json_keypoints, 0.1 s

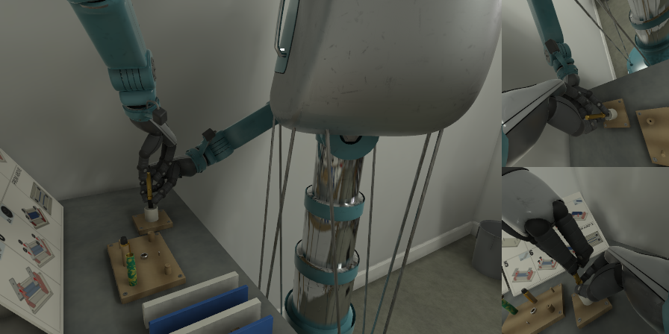R 398 31 861, 5 89 -46, 100 -6 0, 0, tips 15 35 124, 16 56 125, 7 45 62. L 395 36 919, 32 13 -94, 34 91 25, 17, tips 15 -31 125, 23 -63 125, 7 -63 125. Base. Camera 136 626 1157, 7 -94 -33, -100 -9 3
{"right": {"points": [391.9, -76.0, 915.5, 388.2, 31.2, 860.8, 408.1, 30.0, 860.8], "thumb": [15.5, 35.4, 124.2], "index": [16.1, 55.9, 124.8], "middle": [6.7, 44.9, 62.4]}, "left": {"points": [356.2, 19.4, 1031.4, 401.2, 52.4, 923.6, 388.6, 18.7, 914.4], "thumb": [15.3, -30.8, 124.6], "index": [23.4, -63.0, 125.4], "middle": [6.7, -62.9, 125.3]}, "base": [0.0, 0.0, 0.000]}

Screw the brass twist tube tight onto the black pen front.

{"right": {"points": [392.2, -76.2, 915.5, 388.5, 31.0, 860.8, 408.5, 29.9, 860.9], "thumb": [17.3, 54.5, 117.2], "index": [19.6, 39.5, 118.0], "middle": [6.7, 45.0, 62.4]}, "left": {"points": [363.9, 6.4, 1031.2, 394.6, 53.1, 923.4, 394.4, 17.1, 914.2], "thumb": [15.5, -30.9, 124.6], "index": [23.4, -62.9, 125.4], "middle": [6.8, -62.8, 125.2]}, "base": [-0.1, 0.0, 0.000]}
